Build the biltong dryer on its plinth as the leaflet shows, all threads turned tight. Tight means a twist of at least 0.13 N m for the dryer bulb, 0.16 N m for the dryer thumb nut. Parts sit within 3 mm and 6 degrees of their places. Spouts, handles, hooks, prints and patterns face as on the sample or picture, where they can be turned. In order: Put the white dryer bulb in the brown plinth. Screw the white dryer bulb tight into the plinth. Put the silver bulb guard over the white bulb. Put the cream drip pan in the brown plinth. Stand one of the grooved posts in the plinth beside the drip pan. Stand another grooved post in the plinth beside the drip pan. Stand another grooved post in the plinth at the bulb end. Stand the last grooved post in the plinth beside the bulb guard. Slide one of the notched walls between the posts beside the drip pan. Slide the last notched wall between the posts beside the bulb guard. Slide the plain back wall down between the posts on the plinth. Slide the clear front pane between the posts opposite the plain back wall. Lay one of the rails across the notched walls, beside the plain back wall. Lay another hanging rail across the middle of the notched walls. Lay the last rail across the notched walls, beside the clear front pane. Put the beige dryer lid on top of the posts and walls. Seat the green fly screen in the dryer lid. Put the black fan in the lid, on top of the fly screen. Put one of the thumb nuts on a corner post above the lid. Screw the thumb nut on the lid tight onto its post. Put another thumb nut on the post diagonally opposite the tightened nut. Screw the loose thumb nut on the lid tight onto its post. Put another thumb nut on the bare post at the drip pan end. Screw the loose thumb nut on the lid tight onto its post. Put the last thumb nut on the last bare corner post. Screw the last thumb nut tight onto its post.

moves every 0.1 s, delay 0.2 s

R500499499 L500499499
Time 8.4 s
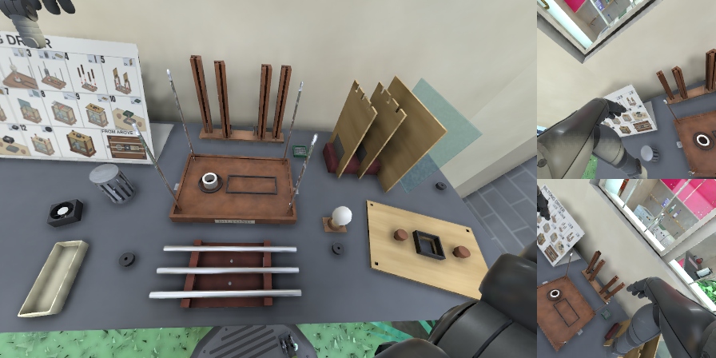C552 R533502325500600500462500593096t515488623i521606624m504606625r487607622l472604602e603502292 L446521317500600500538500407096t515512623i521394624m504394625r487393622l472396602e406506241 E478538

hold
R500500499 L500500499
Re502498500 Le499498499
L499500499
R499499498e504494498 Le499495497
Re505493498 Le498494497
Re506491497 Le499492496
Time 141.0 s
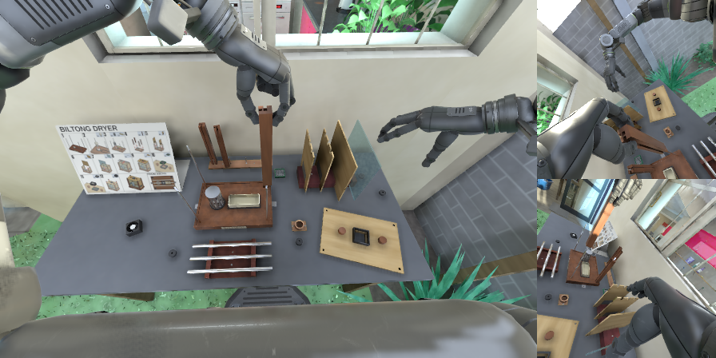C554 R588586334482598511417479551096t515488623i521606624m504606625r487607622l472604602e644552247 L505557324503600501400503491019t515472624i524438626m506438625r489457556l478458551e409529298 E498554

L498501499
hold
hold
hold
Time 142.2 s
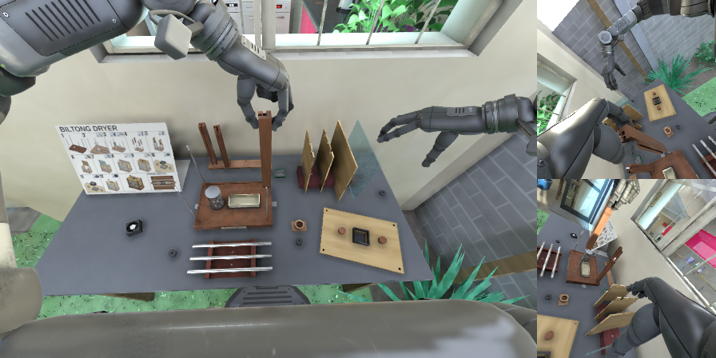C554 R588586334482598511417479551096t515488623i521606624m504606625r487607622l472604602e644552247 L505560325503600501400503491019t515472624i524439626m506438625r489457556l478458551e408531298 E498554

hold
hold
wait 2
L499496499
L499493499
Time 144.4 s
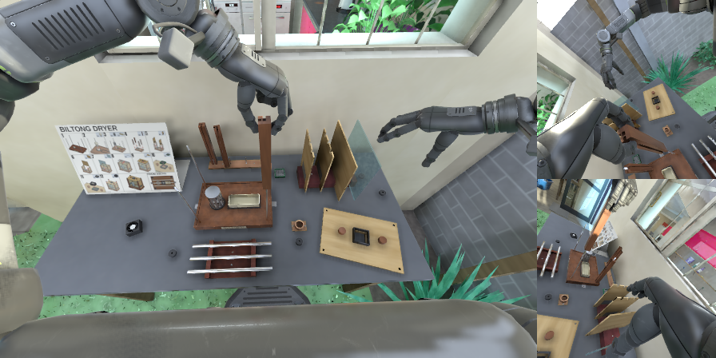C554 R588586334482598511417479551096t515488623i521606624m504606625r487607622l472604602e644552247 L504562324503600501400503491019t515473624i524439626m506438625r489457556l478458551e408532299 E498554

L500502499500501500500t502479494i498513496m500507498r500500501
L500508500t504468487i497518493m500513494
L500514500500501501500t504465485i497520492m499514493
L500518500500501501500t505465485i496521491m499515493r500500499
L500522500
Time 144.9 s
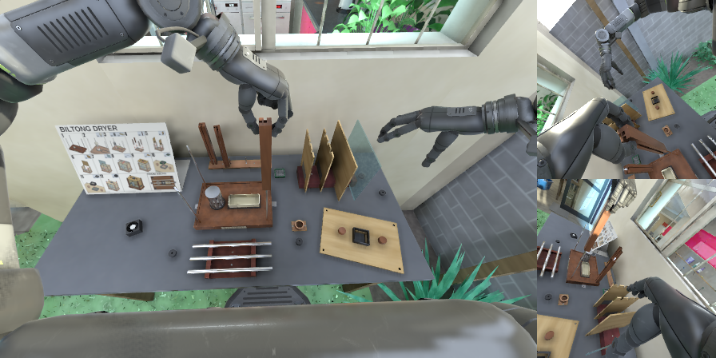C554 R588586334482598511417479551096t515488623i521606624m504606625r487607622l472604602e644552247 L505564325503600501400503492018t514472624i524439626m507438625r490457557l478458551e408533299 E498554

L499527499500501500500m499516493e498510501
L498532499t506466485
L498534499
L499534499
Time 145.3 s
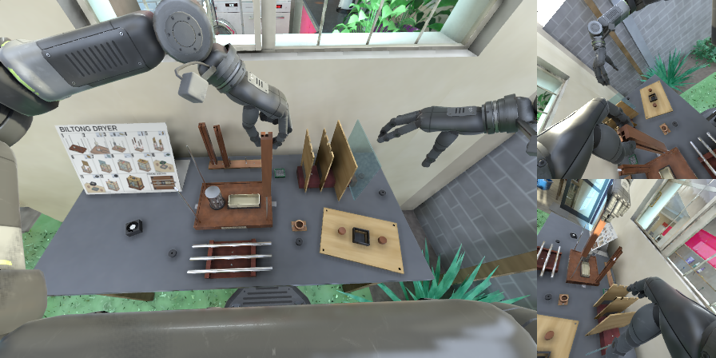C554 R588586334482598511417479551096t515488623i521606624m504606625r487607622l472604602e644552247 L505574325501600501400501493017t513471624i522439626m507438625r490457556l478458551e407538300 E498554

L499535499
L499535499e499515501
L499535499e501513501
L499534500
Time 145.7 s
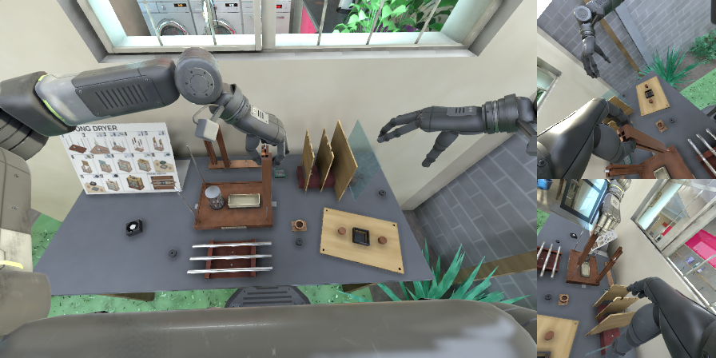C554 R588586334482598511417479551096t515488623i521606624m504606625r487607622l472604602e644552247 L505590325501600501400501494017t514471624i522439626m507438625r490457556l478458551e407545300 E498554

L498535500501500501500
L498533500502500502500
L499529500503500502500
L499522500502500502500
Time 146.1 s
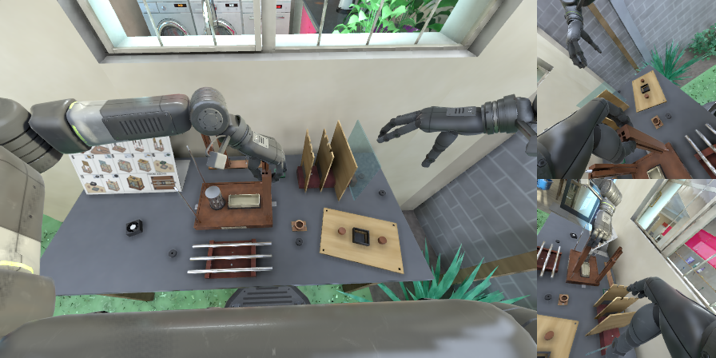C554 R588586334482598511417479551096t515488623i521606624m504606625r487607622l472604602e645552247 L505606325501600501400501494017t514471624i522439626m507438625r490457556l478458551e407553301 E498554

L498514500
L498509500501500501500
L499509500
L499508500500500500500
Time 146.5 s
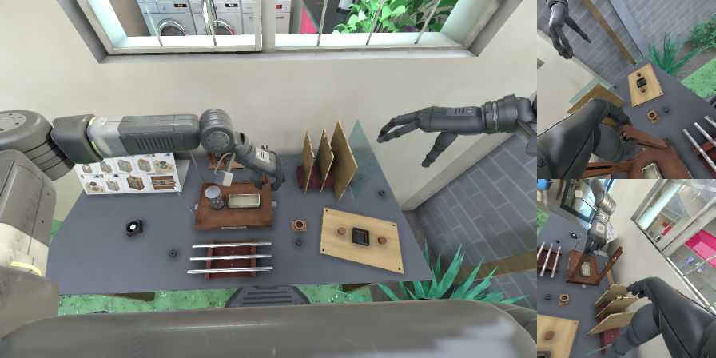C554 R588586334482598511417479551096t515488623i521606624m504606625r487607622l472604602e644552247 L505616325498600503400498494017t515471624i522439626m507439625r490457556l478458551e408557301 E498554

L499506500499500499500e502501501
L499504500499500498500
L499502499498500497500
L499501499
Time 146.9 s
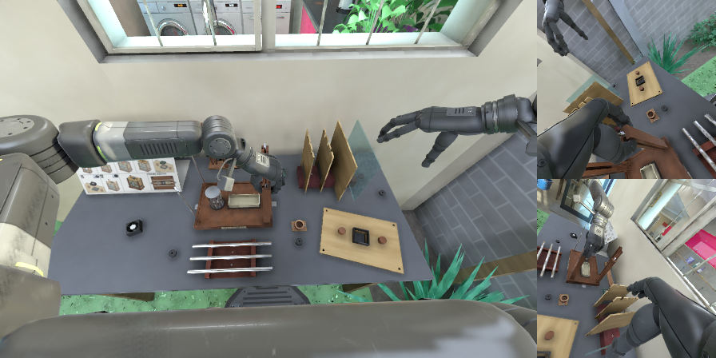C554 R588586334482598511417479551096t515488623i521606624m504606625r487607622l472604602e644552247 L505620325498600503400498494017t515471624i522439626m507439625r490457556l478458551e408559301 E498554

L499500499499500499500
L500499499
hold
hold
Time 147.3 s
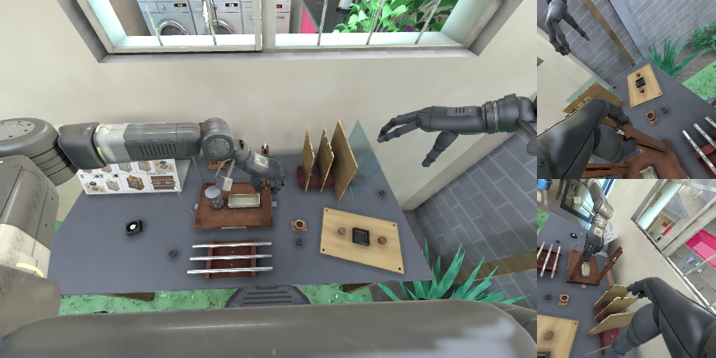C554 R588586334482598511417479551096t515488623i521606624m504606625r487607622l472604602e645552247 L505621325501600501400501494017t515471624i522439626m507439625r490457556l478458551e407560301 E498554

Lt502481495i500511497m499508497
Lt500499500i500500501m500501500
Lt500501500i500499500m500499500
Lt500501500i499498500m500498500
Lt500501499i499498499m500498499
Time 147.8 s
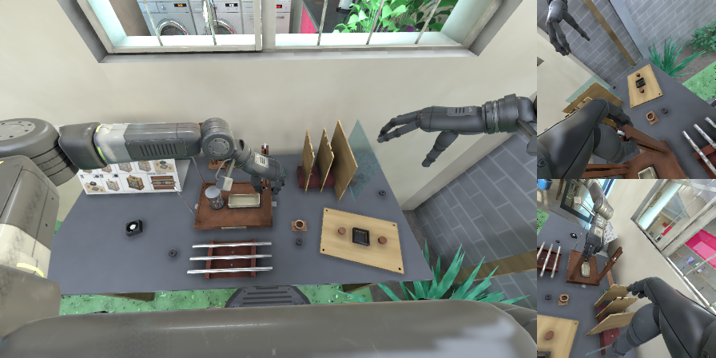C554 R588586334482598511417479551096t515488623i521606624m504606625r487607622l472604602e644552247 L505621325501600501400501494019t515473625i523438626m507438625r490457556l478458551e407560301 E498554

Lt500502499i499497499m500497499
Lt500507499i500492499m500492500r500500503l500501501
Lt500508500i501490500m500490501r500501504l501502505
Lt500505500i502492500l500501504
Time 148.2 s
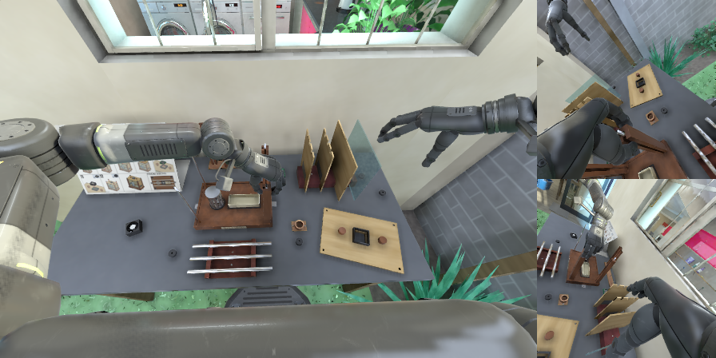C554 R588586334482598511417479551096t515488623i521606624m504606625r487607622l472604602e644552247 L505621325501600501400501494024t515475624i521436626m507436625r490457556l478458551e407560301 E498554

Lm499496500r500502506l500501503
Lt500499501i501499500l500500502
Lr500501505
Lr500500502l501500502
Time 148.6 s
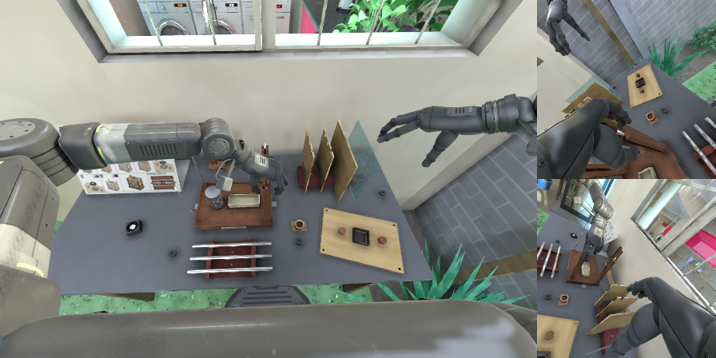C554 R588586334482598511417479551096t515488623i521606624m504606625r487607622l472604602e644552247 L505621325501600501400501494040t515481624i523426625m507426626r490459561l478460555e407560301 E498554

Lr500500502
Ll501500502
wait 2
Ll500501501
hold
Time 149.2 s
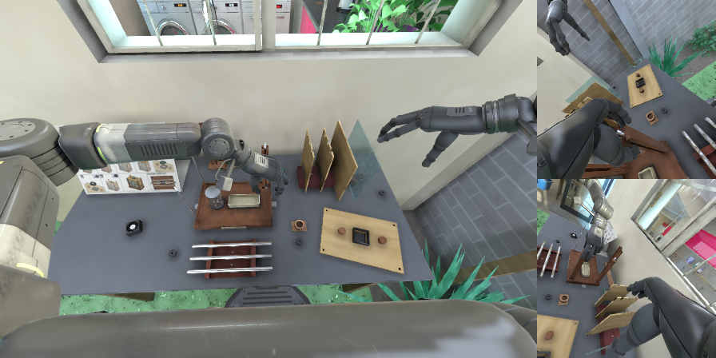C554 R588586334482598511417479551096t515488623i521606624m504606625r487607622l472604602e644552247 L505621325501600501400501494040t514480625i523426625m506426625r490460566l479461559e407560301 E498554

L499495499
L499488499
L498480501500499500500
L495474504500497500500
L490477509500494500500
L484487517500489500500
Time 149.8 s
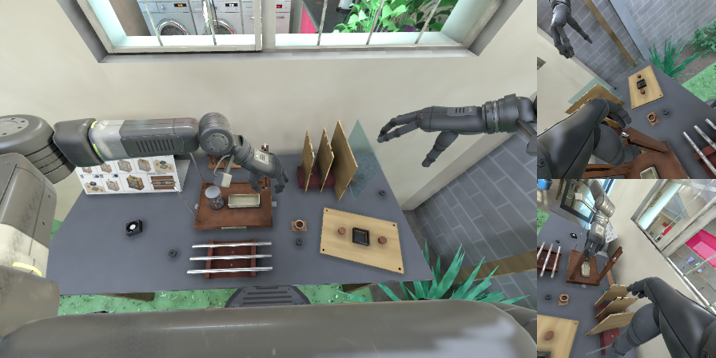C554 R588586334482598511417479551096t515488623i521606624m504606625r487607622l472604602e644552247 L505616325501600501400501493040t514480625i523426625m506426625r490460566l478461560e407558301 E498554

L479495523500485500500
L476499526500483499500e487494491
L475500528500482499500
L475500528501482500500
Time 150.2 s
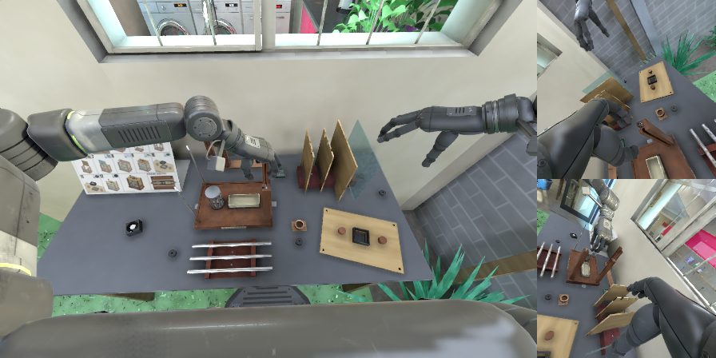C554 R588586334482598511417479551096t515488623i521606624m504606625r487607622l472604602e644552247 L499610332501600501402501478040t514480625i523426625m506426625r490460566l478461560e403554298 E498554

L475500528501482500500
L475500528500482500500
L474500528500481500500
L474500528501481500500
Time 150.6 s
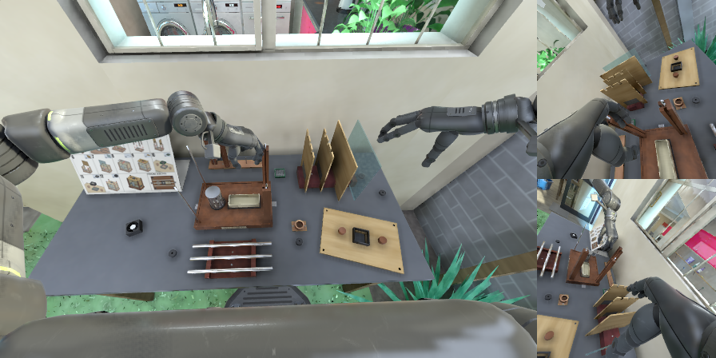C554 R588586334482598511417479551096t515488623i521606624m504606625r487607622l472604602e645552247 L488610344502600502412502452040t514480625i523426625m506426625r490460566l478461560e398553294 E498554

L475500528501482500500
L475501527501482500500e499498499
L475500527501482500500e500497500
L475499527501482500500e501498501
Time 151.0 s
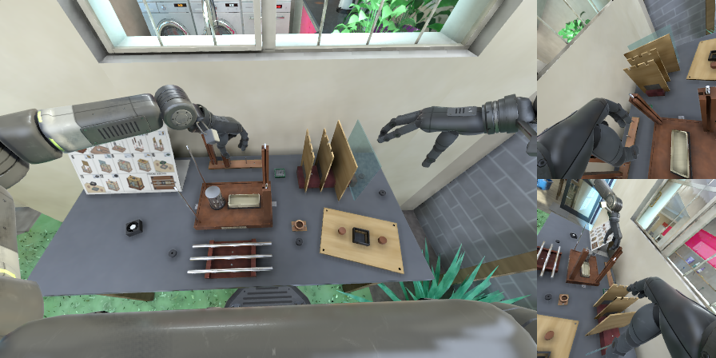C554 R588586334482598511417479551096t515488623i521606624m504606625r487607622l472604602e645552247 L477611357501600502429502430040t514480625i523426625m506426625r490460566l478461560e396553293 E498554

L475500527500482500500e501500501
L475500527501482500500e503500503
Re500498500 L475500527501482500500e505500504
L476499527501482500500
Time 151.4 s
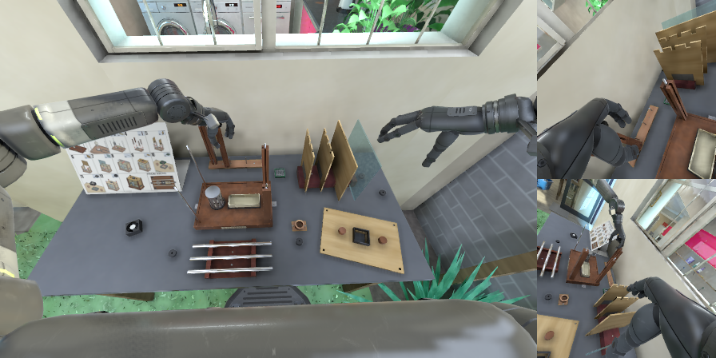C554 R588586334482598511417479551096t515488623i521606624m504606625r487607622l472604602e645552246 L466611369501600503451503413040t514480625i523426625m506426625r490460566l478461560e396552293 E498554

L476499528501482500500
L475502527500483500500
L475500528501482500500
L476500527501482500500
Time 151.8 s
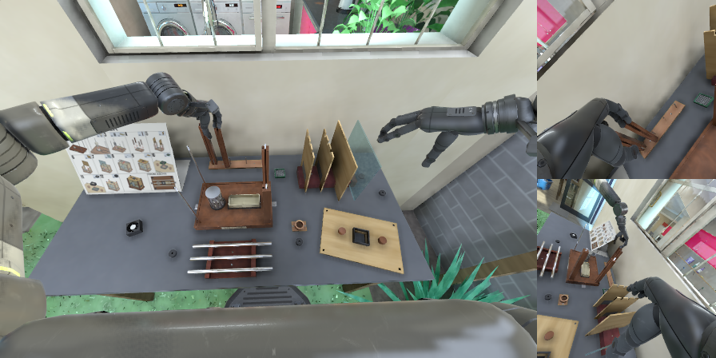C554 R588586334482598511417479551096t515488623i521606624m504606625r487607622l472604602e645552247 L455612381500600504477504403040t514480625i523426625m506426625r490460566l478461560e399553295 E498554

L478499523501484500500
L482499519501487500500e512497508
L486499514500490500500e511498507
L489498511500493500500e508499504
